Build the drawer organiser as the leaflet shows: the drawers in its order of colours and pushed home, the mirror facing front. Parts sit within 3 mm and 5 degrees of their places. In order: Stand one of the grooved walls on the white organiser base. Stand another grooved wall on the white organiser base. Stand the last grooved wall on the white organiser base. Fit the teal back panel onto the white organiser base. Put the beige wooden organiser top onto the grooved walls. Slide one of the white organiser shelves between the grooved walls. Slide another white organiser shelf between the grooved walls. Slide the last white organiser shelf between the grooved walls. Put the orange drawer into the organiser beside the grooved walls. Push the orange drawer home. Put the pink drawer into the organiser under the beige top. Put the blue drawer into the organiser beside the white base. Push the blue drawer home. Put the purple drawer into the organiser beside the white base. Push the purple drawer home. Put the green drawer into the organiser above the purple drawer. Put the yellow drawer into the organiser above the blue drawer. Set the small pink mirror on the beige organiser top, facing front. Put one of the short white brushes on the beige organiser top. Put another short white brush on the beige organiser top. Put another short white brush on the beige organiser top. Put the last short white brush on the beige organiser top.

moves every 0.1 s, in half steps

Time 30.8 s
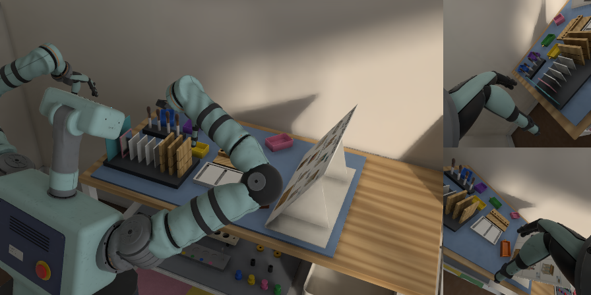C536 R487681508500600500554500584081t513490603i518589604m503589605e519662433 L388689571500600500446500416081t513510603i518411604m503410605e310681546

R499498497 L499496497
hold
R496500499499498502500
R492506504499498508500
R487512506499496515500e504510506 L501498498
R480516510500494519500e504510506
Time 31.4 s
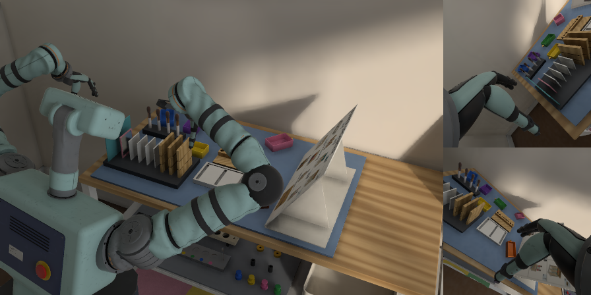C536 R484683509492600499552505585081t513490603i518589604m503589605e519663434 L388689571500600500446500416081t513510603i518411604m503410605e310681546

R475520512498494525500e506512508
R468524514497494533500e507516509
R459524515499494540500e509520510
R452522517498496548500e511524512
R445518519497498558500e511526512
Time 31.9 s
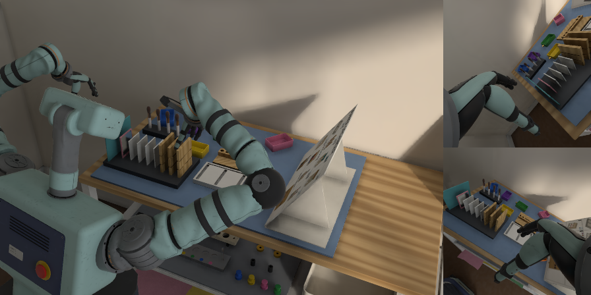C536 R472690514456590495542525587081t513490603i518589604m503589605e521667436 L388689571500600500446500416081t513510603i518411604m503410605e310681546

R442510520496502566500e511528510
R441500522492508576500e513534511
R446488528491514586500e513538511
R456474535488522593500e513542511
R473460546482532600500e514544509
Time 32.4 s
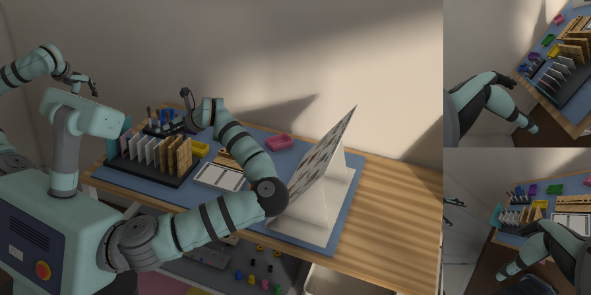C536 R456685523405532500520558579081t513490603i518589604m503590605e524676439 L388689571500600500446500416081t513510603i518411604m503410605e310681546

R497454558477540607500e514546509
R529454569471548613500e513550505
R569464581465556617500e514556503
R606482586460562620500e511552498
R633498581454564619500
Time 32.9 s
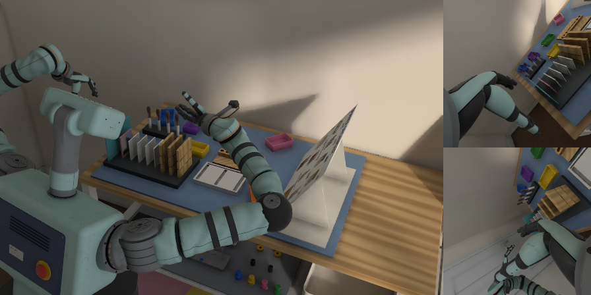C536 R474674547437442552475578557081t513490603i518589604m503590605e528689440 L388689571500600500446500416081t513510603i518411604m503410605e310681546

R645496564455558616500
R642484541460546613500
R634466522467536611500
R627460506474528610500
R618464497478522611500e501498490
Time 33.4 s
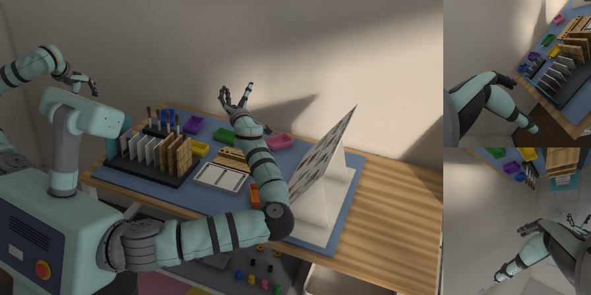C536 R515668556529448580424539552081t513490603i518589604m503590605e529693437 L388689571500600500446500416081t513510603i518411604m503410605e310681546

R608474489480516612500e502504494
R593484484481510610500e502506494
R578488478483506609500e501500492
R560490474486500607500e501498492
R543490473486496605500e500500494
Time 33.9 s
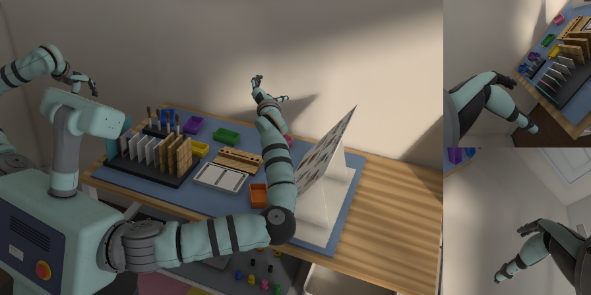C536 R537667552557506582423470556081t513490603i518589604m503590605e529692433 L388689571500600500446500416081t513510603i518411604m503410605e310681546

R531498473483494602500e501502498
R524516468469494593500e500496500
R516542465456496571500e501500504 L499498497
R509552463449496548500e499500504
R506554458448498535500e499500510
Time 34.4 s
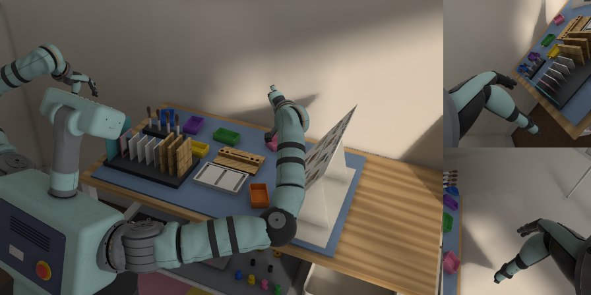C536 R542677543527567570459443571081t513490603i518589604m503590605e529692431 L388689571500600500446500416081t513510603i518411604m503410605e310681546

R501548454450498529500e499500510
R500544451453498524500e499500510
R503536450457500519500e500500513
R502528452462500516500e499500510
R501524454465500515500e497500508
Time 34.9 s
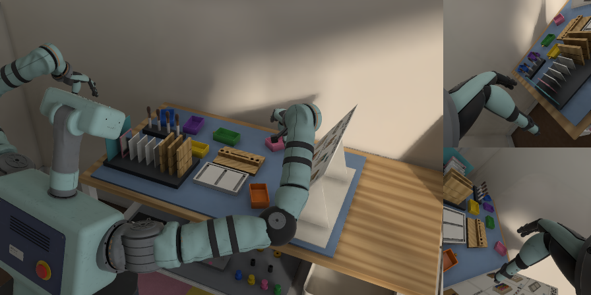C536 R542691527505594533469470590081t513490603i518589604m503590605e529692432 L388689571500600500446500416081t513510603i518411604m503410605e310681546

R501518456469498510500e499494510
R501514460474498508500e500500513
R503510467478500507500e500502513
R502506471482500504500e499500510
R500504477486500504500e500500513
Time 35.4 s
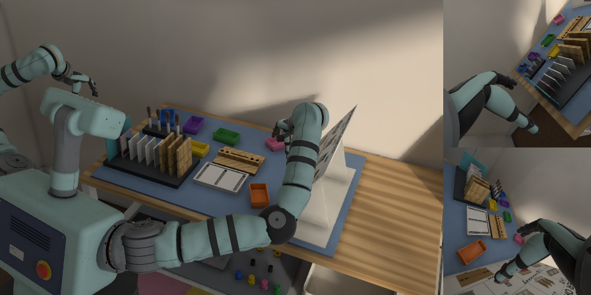C536 R543695517498599512470488595081t513490603i518589604m503590605e529691432 L388689571500600500446500416081t513510603i518411604m503410605e310681546

R500502483490500503500
R500500489
R499498496498500499500
hold
hold
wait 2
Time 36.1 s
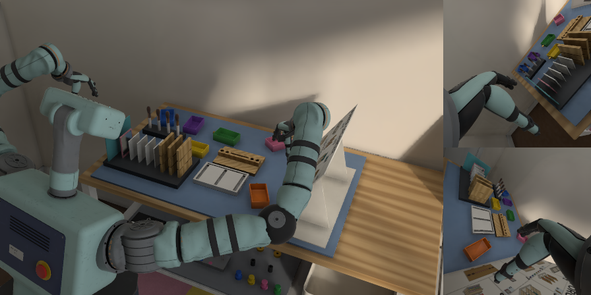C536 R543696515497600509470491595081t513490603i518589604m503590605e529691432 L388689571500600500446500416081t513510603i518411604m503410605e310681546

R499496497
R497494497
hold
hold
L518502496500510500500t500499500i500501500m500501500
L541508493500520500500t500494501i500506501m500507500
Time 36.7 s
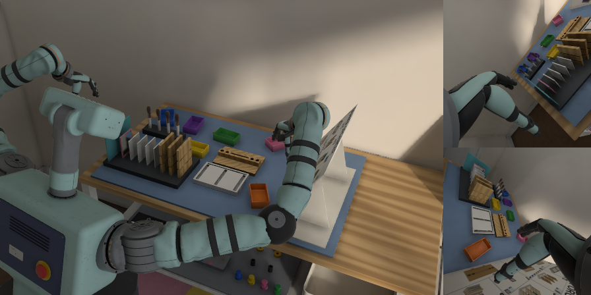C536 R543695515497600509470491595081t513490603i518589604m503590605e529691432 L390690571500600500443500418081t513510603i518411604m503411605e312681547

L570516493500534500500t500489501i500511501m500512500
L596524491500546500500t500485501i500514501m500512500
L610528490501552498500t500487500i500512500m500512500
L613530487501556498500t500488500i500511500m500512500
L613532485501556498500t500488500i500511500m500512500e614564544
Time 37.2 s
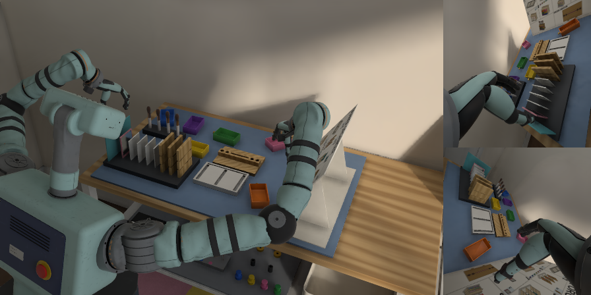C536 R543695515497600508470491595081t513490603i518589604m503590605e529691432 L416697568499600500414499449052t513493605i518429605m504428605e334692561

L613534487501556498500t500487500i500511500m500512500e620566532
L613536487501556498500t500488500i500512500m500512500e621562517
L613538487501556498500t500499500i500501500m500503500e619558504
L610542488501556498500t501492498i500507498m500503499e619554493
L608546489501556498500t500499500i500503500m500502500
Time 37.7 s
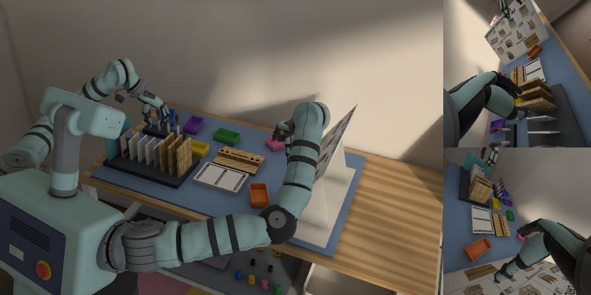C536 R543695515497600509470491595081t513490603i518589604m503590605e529691432 L448708565499600499400499501028t513481604i518440605m504440605e367707565

L599552490501554496500t500496500i500505500m500505500
L588554491501550496500t500501500i500499500m500501500
L560546491501538498500t501486496i500508497m500505498
L534532495503526499500t500499500i500501500m500501500
L513516498t500495499i500504500m500502500
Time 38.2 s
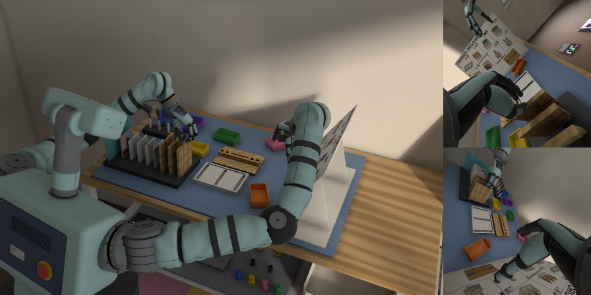C536 R543695515497600509470491595081t513490603i518589604m503590605e529691432 L470721562499600500409499542012t514471603i518448604m504445604e389713558

L501504498501504498500t501490497i500507498m500504499
R496496499 Lt499504501i500498500m500499500
Lt499506502i500496501m500499501
hold
hold
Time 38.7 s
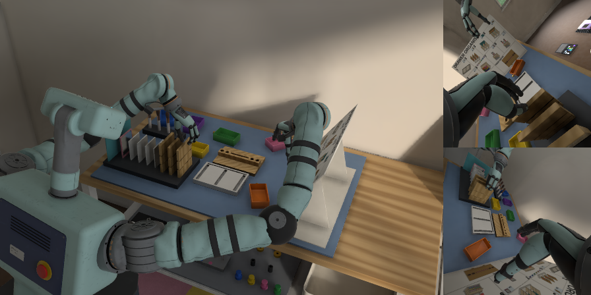C536 R543695515497600509470491595081t513490603i518589604m503590605e529691432 L470722562500600500410500543017t513475604i518446605m504445605e389713557

L496494501t500501500
L494492500
hold
hold
L491504501500498500500
